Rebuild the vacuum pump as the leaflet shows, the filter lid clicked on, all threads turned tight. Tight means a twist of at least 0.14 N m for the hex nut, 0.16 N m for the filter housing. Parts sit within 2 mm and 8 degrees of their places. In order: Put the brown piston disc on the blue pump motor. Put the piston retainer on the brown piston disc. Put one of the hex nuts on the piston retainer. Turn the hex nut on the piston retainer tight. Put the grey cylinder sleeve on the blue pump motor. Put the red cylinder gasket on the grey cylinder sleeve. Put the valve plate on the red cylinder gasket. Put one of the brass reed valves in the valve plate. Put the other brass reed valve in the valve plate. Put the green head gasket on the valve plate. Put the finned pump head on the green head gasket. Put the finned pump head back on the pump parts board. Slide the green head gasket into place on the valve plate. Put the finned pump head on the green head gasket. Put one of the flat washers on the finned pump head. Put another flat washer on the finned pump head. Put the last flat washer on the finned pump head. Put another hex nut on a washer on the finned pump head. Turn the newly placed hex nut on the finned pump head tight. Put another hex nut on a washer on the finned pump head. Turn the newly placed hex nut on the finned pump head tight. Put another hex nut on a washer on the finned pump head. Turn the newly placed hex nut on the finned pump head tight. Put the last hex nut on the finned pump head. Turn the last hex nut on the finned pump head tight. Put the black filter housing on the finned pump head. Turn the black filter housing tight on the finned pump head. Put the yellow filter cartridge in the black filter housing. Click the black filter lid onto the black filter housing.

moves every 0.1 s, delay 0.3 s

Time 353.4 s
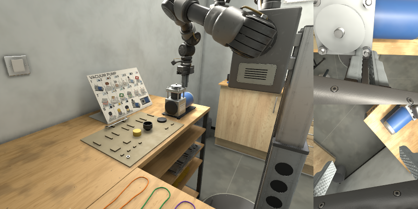C520 R595483544500600500409499459110e659422552 L544568511500600500591500540012e522465463

L500500500500501500503
L501498500500486500500
L500495499500462500500
L501494499500442500500
L503496500500434500500
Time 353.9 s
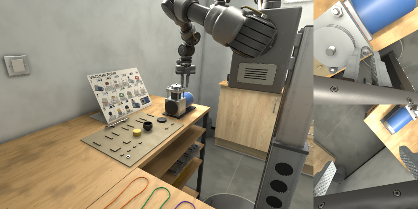C520 R595483544499600500409499459110e659422552 L545568511500600500599500516022e522464463

L503498502500433500500
L503499503500434500500
L502500504500434500500e497514503
L500501504500433500500
L499500504500433500500
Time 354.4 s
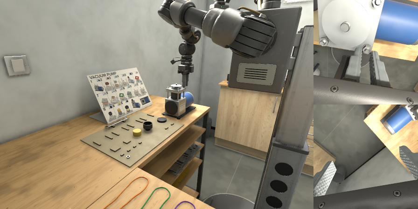C520 R595483544499600500409499459110e659422552 L545566512500600500543500590015e517472462

L498500503500433500500e500506502
L497500503500433500500e502501502
L497500503500433500500e502498501
L497500502500433500500e500500500
L496500501500434500500e500500500
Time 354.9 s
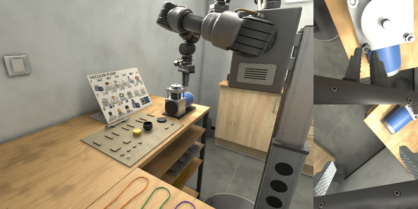C520 R595483544500600500409500459110e659422552 L545567513500600500437500578015e517476463

L496502499500447500500e497504499
L498505498500470499500
L500506497
L500503498500499500500
L500501499
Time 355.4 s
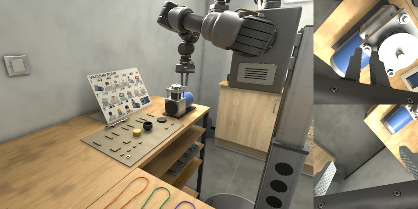C520 R595483544499600500409499459110e659422552 L543567514500600500401500488015e516477463

hold
hold
L500496500
L500494500500504500500
L501494500500524500500
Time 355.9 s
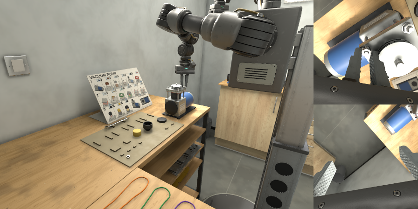C520 R595483544499600500409499459110e659422552 L543568514500600500401500485015e515478463

L502497499500546500500
L503499499500559500500e508485501
L502500499500558500500
L501500499500539500500
L501500499500517500500
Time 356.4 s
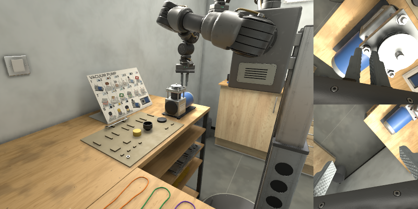C520 R595483544499600500409499459110e659422552 L544566514500600500403500524015e517474463

L501503500
L500506500
L500505500500500500500
L500502500
hold
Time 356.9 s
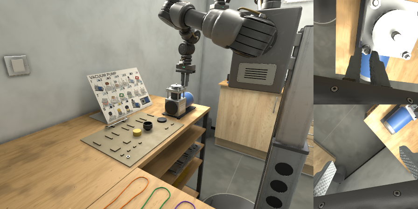C520 R595483544499600500409499459110e659422552 L545567513500600500423500564015e518472464

hold
L500500499500500500493
hold
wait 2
L500500500
hold
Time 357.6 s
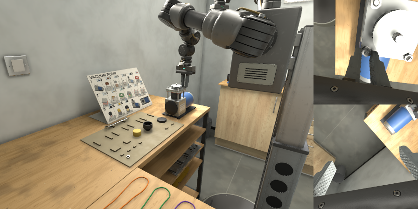C520 R595483544499600500409499459110e659422552 L544568513500600500423500564013e518473464

L500500500500511500496
L501500499500531500500e505490500
L501500498500548500500
L501500498500556500500
L501500498500557500500
L500500498500557500500
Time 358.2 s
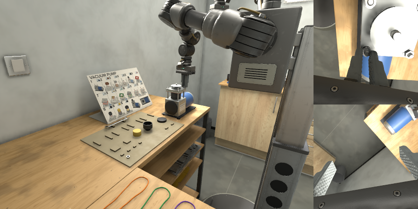C520 R595483544499600500409499459110e659422552 L545568513500600500442500581012e520470464

L500500498500557500500
L499500498500556500500e503493499
L499500498500556500500e498500498
L498500498500556500500
L498500499500557500500e497500498
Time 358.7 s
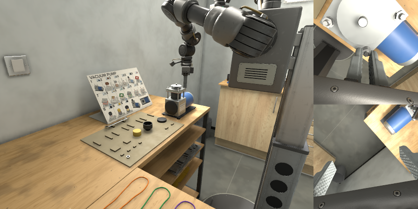C520 R595483544499600500409499459110e659422552 L545568512500600500534500594012e523465464

L498500499501557500500
L498500500501545500500e498500499
L499500500500525500500
L500500500500508500510
L500500500500501500503
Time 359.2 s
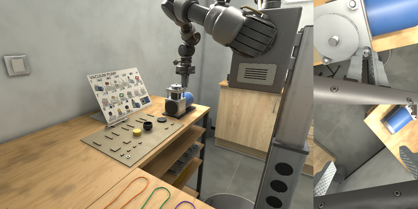C520 R595483544499600500409499459110e659422552 L544568511500600500597500522012e522464463

L501498500500486500500
L500495499500462501500
L503494499500443500500
L503496501500435500500
L503498502500433500500
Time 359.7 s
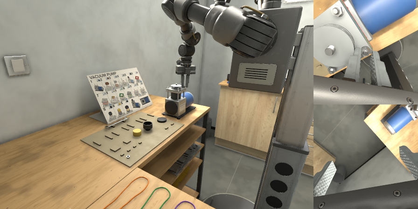C520 R595483544499600500409499459110e659422552 L544568511500600500596500526016e521465463

L503500504500434500500e495515502
L501500504500434500500e496514502
L500500504500434500500e496515502
L499500503500433500500e495516502
L498500503500433500500e499507502
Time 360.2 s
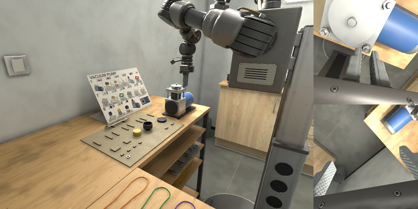C520 R595483544499600500409499459110e659422552 L545567512500600500522500598015e517472463

L497500503500434500500e500503501
L497500503500434500500e502499501
L497500502500433500500e500501500
L496500501500433500500e499500499
L497502499500447500500e498502499
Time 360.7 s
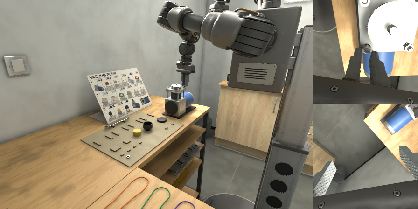C520 R595483544500600500409499459110e659422552 L545567514500600500422500562015e517476464

L498505498500472500500
L500506497500491500500
hold
hold
hold
